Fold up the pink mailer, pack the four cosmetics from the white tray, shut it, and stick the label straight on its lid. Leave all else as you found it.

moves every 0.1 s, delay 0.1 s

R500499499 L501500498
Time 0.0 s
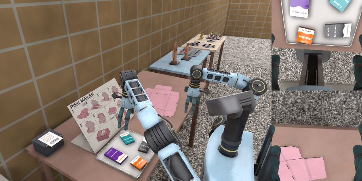C527 R583654496500600500455500411112t519434631i519566631m481566631r481434631e655615475 L492639444500600500546500589112t519566631i519434631m481434631r481566631e522613379

R501497499 L501498498e500499501
R501492499e500493501 L501492498e500494501
R501485498e500485500 L501484498e500486501
R500476498e499478500 L501476498e501480503
R500469498e499473501 L501469498e504480508
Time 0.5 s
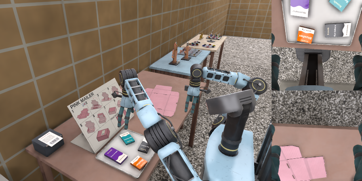C527 R584652496500600500455500411112t519434631i519566631m481566631r481434631e655612475 L492636444500600500546500589112t519566631i519434631m481434631r481566631e522609379

R500467499e498472501 L500468499e504479508
R500467499e499471501 L500468499e503477507
R500468499e499471501 L501469499e502475505
R501470498e500471500 L501470498e501472501
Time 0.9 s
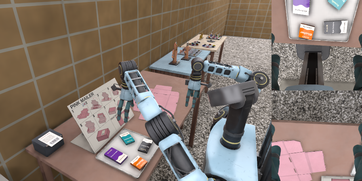C527 R583641496500600500455500411112t519434631i519566631m481566631r481434631e655602475 L492626444500600500546500589112t519566631i519434631m481434631r481566631e524601381

R501470498e500471500 L501471498e500472501
R501471499e500471500 L500471498e500472500
R500471499e499471500 L500471498e500471500
R500470499e499471501 L500471498e500472501
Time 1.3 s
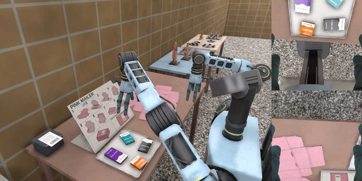C527 R584631496500600500455500411112t519434631i519566631m481566631r481434631e655592475 L492616444500600500546500589112t519566631i519434631m481434631r481566631e523592381

R500472499e500471500 L501473498e499470498
R501477498e501473500 L501478498e496466492
R501486498 L501485498e497476493
hold
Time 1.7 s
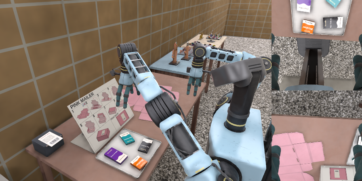C527 R584623497500600500455500411112t519434631i519566631m481566631r481434631e655584475 L492608444500600500546500589112t519566631i519434631m481434631r481566631e523581380

L501497498
R500498499 L501499498
hold
hold
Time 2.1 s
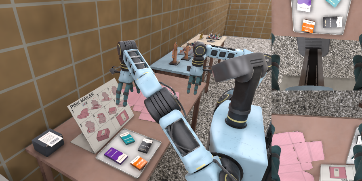C527 R583622496500600500455500411112t519434631i519566631m481566631r481434631e655583475 L492607444500600500546500589112t519566631i519434631m481434631r481566631e522580379

hold
Rt500508500i500492500m500492500r500508500 L496503492501489497500t500492500i500508500m500508500r500492500
Rt500512500i500488500m500488500r500512500 L490507487502477495500t500488500i500512500m500512500r500488500
Rt500511500 L484511481503463492500t500488500i500512500m500512500r500488500
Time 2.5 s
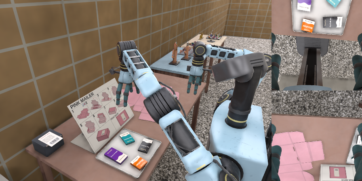C527 R584622496500600500455500411108t519438632i519562632m481562632r481438632e655583475 L492608444502600501540499591108t519562631i519437631m481437631r481563631e522580379

Rt500511499i500489499m500489499r500511499 L480514476504454490500t500489500i500511500m500511500r500489500
Rt500511500i500489500m500489500r500511500 L477516472503448488500t500489500i500511500m500511500r500489500
Rt500511500i500489500m500489500r500511500 L476517470502444487500t500489500i500511500m500511500r500489500
Rt500511500i500488500m500488500r500512500 L475518469501442487500t500489500i500511500m500511500r500489500
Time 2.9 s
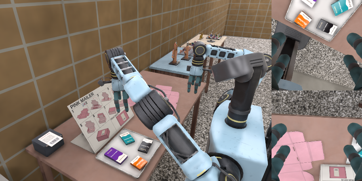C527 R583622496500600500455500411080t519453631i519549631m481549631r481451631e655583475 L485612437511599507490494599080t519547631i519451631m481451631r481549631e514577368

Rt500503500i500496500m500496500r500504500 L474519469500440487500t500499500i500502500m500502500r500498500e477501459
Rt500511499i500484499m500484499r500516499 L473519468498439487500t500491499i500515499m500515499r500485499e477506460
Rt500503500i500496500m500496500r500504500 L473520467496438486500t500497500i500504500m500504500r500496500e479509462
Rt500512499i500483498m500483498r500517498 L472520467495438486500r500496500e480512464
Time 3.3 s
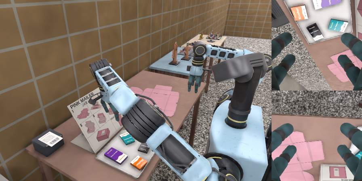C527 R583622496500600500455500411055t519464631i519535631m481535631r481465631e655583475 L475619426518597518424502565057t519537631i519464631m481464631r481537631e505577351

Rt500498500i500503500m500503500r500497500 L472520467493438486500t500501500e483512469
Rt500497500 L472521467491438485500i500499500m500499500e485514474
L471521467490439484500e485517478
L471521467488439482500e486519483
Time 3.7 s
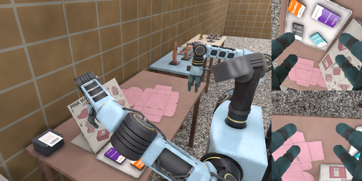C527 R583622496500600500455500411055t519464631i519535631m481535631r481465631e655583475 L467625417520595523402518509060t519538631i519462631m481462631r481537631e501580343

L470521466487440482500e486520487
L471522466485441481500e488519493
L472521467485444481500e487522497
L475518472486452482500
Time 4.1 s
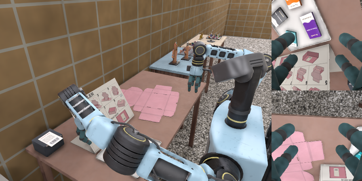C527 R583622496500600500455500411059t519462631i519538631m481538631r481462631e655583475 L456633406525594523430534437060t519538631i519462631m481462631r481537631e495588338

L480515477489461485500
L488509485492475490500
hold
L499501496
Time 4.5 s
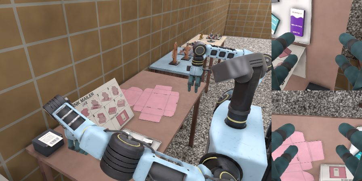C527 R583622496500600500455500411059t519462631i519538631m481538631r481462631e655583475 L450637400530593523461534414060t519538631i519462631m481462631r481537631e493592339

hold
hold
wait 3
R502499498 L502499499
hold
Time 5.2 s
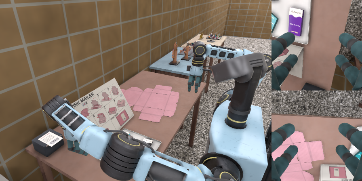C527 R583622496500600500455500411059t519462631i519538631m481538631r481462631e655583475 L450637400530593523462534414060t519538631i519462631m481462631r481537631e493592339

hold
hold
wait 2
B500497500
B500492501
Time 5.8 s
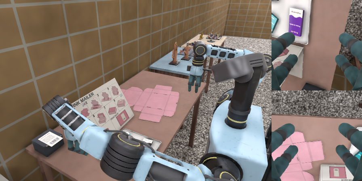C527 R584622496500600500455500411059t519462631i519538631m481538631r481462631e656583475 L450637400530593523462534414060t519538631i519462631m481462631r481537631e493592339

B501486502
L502499501 B502481503
B502475503
B502470504
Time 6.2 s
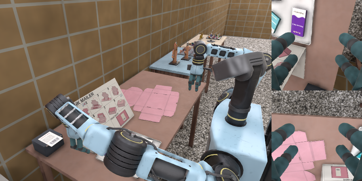C527 R585622502500600500455500411059t519462631i519538631m481538631r481462631e658583483 L453637404530593523462534414060t519538631i519462631m481462631r481537631e497592346

B502465504
B502460505
B503455506
B503451506
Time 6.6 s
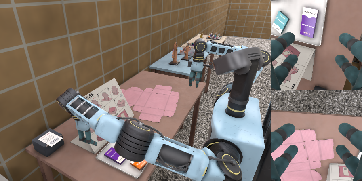C527 R590622516500600500457500410059t519462631i519538631m481538631r481462631e663583500 L459637417530593524463534413060t519538631i519462631m481462631r481537631e504592360

B503447506
B504444507
B504441508
B504438508
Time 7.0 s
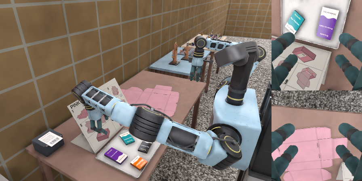C527 R596622538500600500458500409059t519462631i519538631m481538631r481462631e670583523 L467637436529593524465534412060t519538631i519462631m481462631r481537631e514592380

B504436508
B505434508
B505433509
B505432509
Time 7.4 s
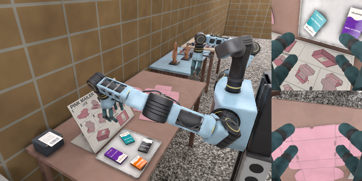C527 R603622564500600500461500408059t519462631i519538631m481538631r481462631e677583551 L477637459529593525467534412060t519538631i519462631m481462631r481537631e525592404

B504431509
B504431509
B504432509
B505433508
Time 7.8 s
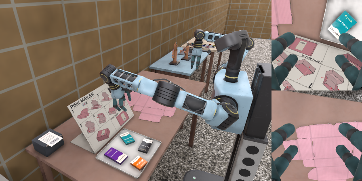C527 R610622592500600500463500407059t519462631i519538631m481538631r481462631e684583581 L486637483528593525470534411060t519538631i519462631m481462631r481537631e536592430

B505435508
B504437508
B504439508
B504441507
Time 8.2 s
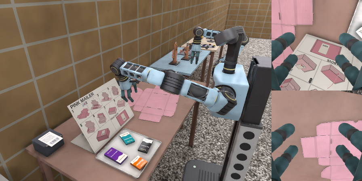C527 R616622618500600500466500406059t519462631i519538631m481538631r481462631e690583609 L495638507527593526472533410060t519538631i519462631m481462631r481537631e545592454

B504445507
B503449507
B503453506
B503457505
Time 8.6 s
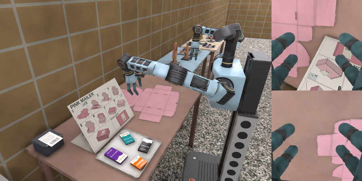C527 R619622638500600499467500406059t519462631i519538631m481538631r481462631e693583626 L501637524527593526474533409060t519538631i519462631m481462631r481537631e551592469

B502461505
B502466505
B502471504
B502477503
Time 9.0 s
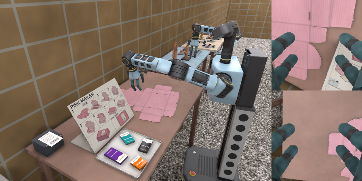C527 R623622656500600499469500405059t519462631i519538631m481538631r481462631e697583647 L506637540526593527475533409060t519538631i519462631m481462631r481537631e558592487

B501483502
B500488501
B500494501
hold
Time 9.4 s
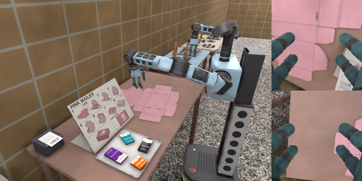C527 R624622662500600500469500405059t519462631i519538631m481538631r481462631e698583652 L507637545526593527476533409060t519538631i519462631m481462631r481537631e559592492

hold
hold
hold
hold
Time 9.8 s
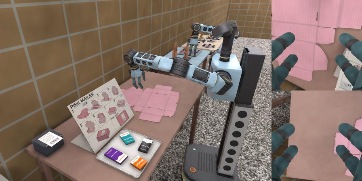C527 R623622661500600500470500405059t519462631i519538631m481538631r481462631e698583652 L507637545526593527476534409060t519538631i519462631m481462631r481537631e559592492

hold
hold
hold
hold
R498500502498501502500
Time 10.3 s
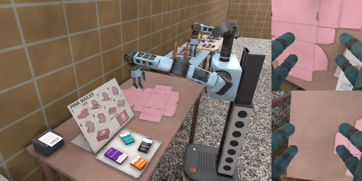C527 R623622662500600500470500405059t519462631i519538631m481538631r481462631e698583652 L507637545526593527476534409060t519538631i519462631m481462631r481537631e559592492

R495502506496502504500e497510510
R489504512492503507500e495519519
R483508518489504509500e491529527
R475513523485505511500e486538533
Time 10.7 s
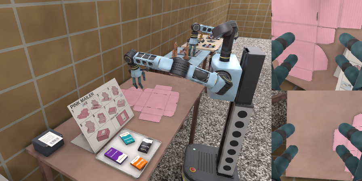C527 R620623665494599492467491406059t519462631i519538631m481538631r481462631e697588657 L507637545526593527476534409060t519538631i519462631m481462631r481537631e559592492

R467520525482506512500e479547537
R458527525479506512500e469553539
R448535521478506510500e459556538
R438542515478504506500e445557536
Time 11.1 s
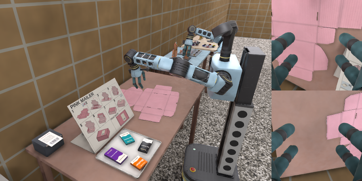C527 R608631673480593471464465413059t519462631i519538631m481538631r481462631e688604669 L507637545526593527476534409060t519538631i519462631m481462631r481537631e559592492

R428549504479503502500
R420553491481500499500e422550522 Le499502501
R415555477485499496500e415544512
R414552464490496493500e409532502
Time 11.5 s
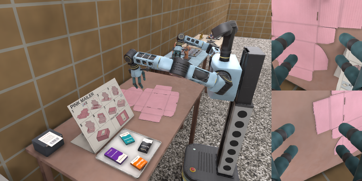C527 R583647673479584450463446425059t519462631i519538631m481538631r481462631e665622678 L507637545526593527476533409060t519538631i519462631m481462631r481537631e559592492

R417548453496495491500e408522492
R423541446501493490500e410514482
R431535443506493490500e416504475
R440528444509493491500e425497470
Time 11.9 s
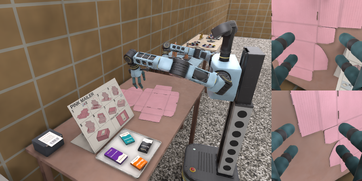C527 R560661660491583445462446425059t519462631i519538631m481538631r481462631e643627676 L507637545526593527476533409060t519538631i519462631m481462631r481537631e559592491

R449521449512494493500e434494467
R459514456513494495500e447490468
R468510464512495497500e458490471
R477506473510497498500
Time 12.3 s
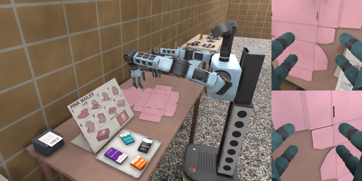C527 R542668643504590456465460415059t519462631i519538631m481538631r481462631e617625665 L507637545526593527476534409060t519538631i519462631m481462631r481537631e559592491

R486503483507498499500
R493501491
hold
R500499499501500500500
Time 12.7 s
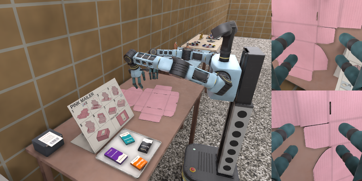C527 R538669639505592462466466412059t519462631i519538631m481538631r481462631e612624661 L507637545526593527476534409060t519538631i519462631m481462631r481537631e559592491

hold
hold
hold
R501502499t500510500i500490500m500490500r500509500 L502512500t500490500i500509500m500509500r500491500
R501505499t500512500i500488500m500488500r500512500 L502526500t500488500i500512500m500512500r500488500
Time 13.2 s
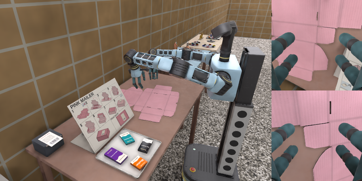C527 R538669639506592462466466412059t519462631i519538631m481538631r481462631e612624661 L507637545526593527476534409059t519538631i519462631m481462631r481537631e559593491

R501509499t500512500i500488500m500488500r500512500 L503542500t500488500i500512500m500512500r500488500
R501512500t500512500i500488500m500488500r500512500 L503551500t500488500i500513500m500513500r500487500
R502515500t500502499i500496499m500496499r500504499 L503557501500499500500t500497500i500505499m500505499r500495499
R502516500500500501500t500509498i500485496m500485496r500515496 L503559501t500490497i500516495m500516495r500484495
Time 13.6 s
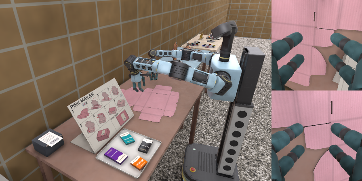C527 R538672639506592462466466412030t519478631i519524631m481524631r481476631e612625660 L507651545526593527476534409030t519523631i519476632m481476632r481523632e558598488

R502515499t500504500i500495500m500495500r500505500 L504560501t500497500i500505499m500505499r500495499
R501513499t500503501 L504559500t500489497i500516495m500516495r500484495
R501511499t500502500i500496500m500496500r500504500 L504552500t500500501i500498502m500498502r500502502
R501508500t500511496i500483493m500483493r500517493 L503542500t500496499i500506499m500506499r500494499
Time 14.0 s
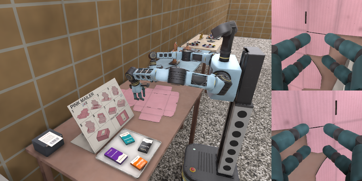C527 R538677639505592462466466412020t519482631i519518631m481518631r481482631e612627661 L508670546526593527477533409011t519515629i519487628m481487628r481512629e556605488

R501505500t500500501i500501500m500501500r500499500 L502527500t500504502i500494503m500494503r500507503
hold
Rr500491504
Rt500498500i500505502m500505502r500495502
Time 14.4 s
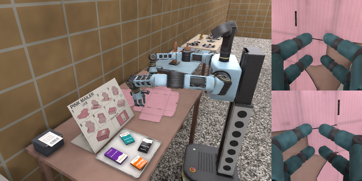C527 R538679639505592462466466412015t519483631i519515630m481515630r481485630e613628661 L509679546526593527477534409017t519518631i519484631m481484631r481516631e555608488

hold
Li500499500m500499500
R502508498 L502507499
R503523497 L502522499
R504533496 L503532499
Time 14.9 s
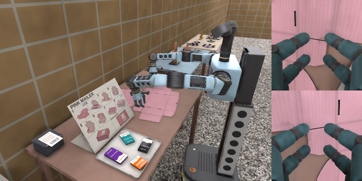C527 R538681639505593462466466412019t519482631i519518631m481518631r481482631e613629660 L509681546526593527477533409020t519518631i519482631m481482631r481518631e555609488

R503533496 L504533500
R504525495e501507498 L505525501
R504514494 L507514502
R510505491 L513506501
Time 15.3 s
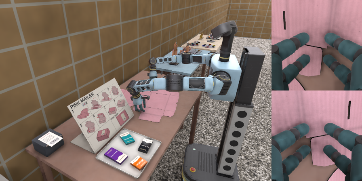C527 R539691638505592462466466412019t519482631i519518631m481518631r481482631e613632660 L510691546526593527477534409020t519518631i519482631m481482631r481518631e554613489

R519501488 L522501498e503501481
R527500487 L529500495
R530500488 L532500493
R526500490r500498501 L527500494
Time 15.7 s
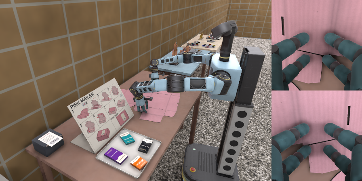C527 R544691634504593463466466412019t519482631i519518631m481518631r481483630e619632665 L516691545526593527477533409020t519518631i519482631m481482631r481517631e556612481

R517500494r500498501 L517500496r500502501
R507494500499500500500 L505493497502500499500
R498481507497500501500 L494481495504500499500
R492477511493501505500 L487477495510499500500r500501500
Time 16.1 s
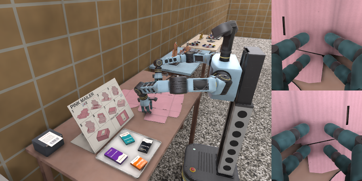C527 R549691633504593462466466412019t519482631i519518631m481518631r481482631e622632667 L521690544526592528477534409020t519518631i519482631m481482631r481518631e557611477

R488483512486502511500 L483484496518498501500r500500499
R486494512480502515500r500501500 L482495498525498501500
R485502511477502518500 L482503500528498502500r500499500
R485505511478502517500 L482505500528498502500
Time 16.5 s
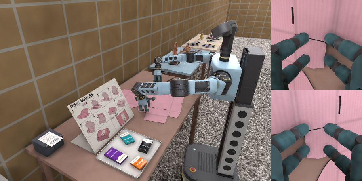C527 R545686636493585448470449420019t519482631i519518631m481518631r481482631e626635669 L515686544525585546478552417020t519518631i519482631m481482631r481519631e558616471

R487505509481503515500 L485505499524497502500
R491503507487502512500 L489503499518497502500
R496501504492502507500
L498500499505499501500
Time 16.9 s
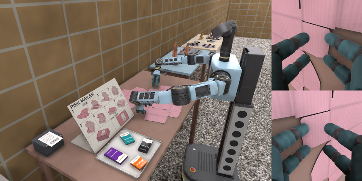C527 R541687639479571433478430432019t519482631i519518631m481518631r481482631e628639669 L510687544522571567479570432020t519518631i519482631m481482631r481518631e560622468

R500500500
hold
hold
hold
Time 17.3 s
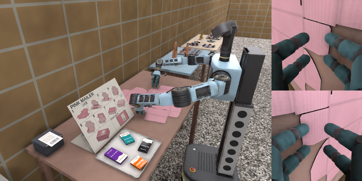C527 R540687639478569432479428434019t519482631i519518631m481518631r481482631e629640669 L510687544522569569479572434020t519518631i519482631m481482631r481518631e560623468

hold
L501499501
L502499501
hold
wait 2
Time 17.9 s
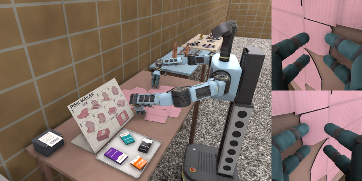C527 R540687639478570432479428434019t519482631i519518631m481518631r481482631e629640669 L510687544522569569479572434020t519518631i519482631m481482631r481518631e560623468

R501507498 L501507503500501500500
R501513498 L500514505
R501513498 L500514505
R501508499
hold
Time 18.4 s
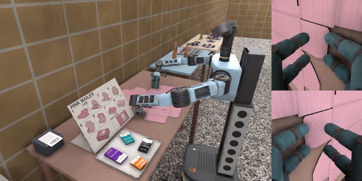C527 R540690638478569432479428434019t519482631i519518631m481518631r481482631e628641668 L510690545522569568479572434020t519518631i519482631m481482631r481518631e559625470

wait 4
R501500499
L501500500
R501501499
Rr500499500
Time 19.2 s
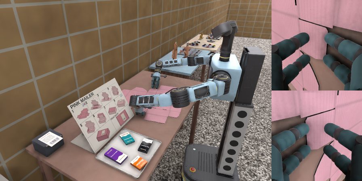C527 R540691638478570432479428434019t519483631i519518631m481518631r481483631e628641668 L510691546522569568479572434020t519518631i519482631m481482631r481518631e559625470

R501500500
hold
Rt500499501r500498500 Lr500501500
hold
R500500498 L502500501
R500500496t500498500r500498500 L502500503
R499500494 L503500505r500501500
R499500493 L503500506
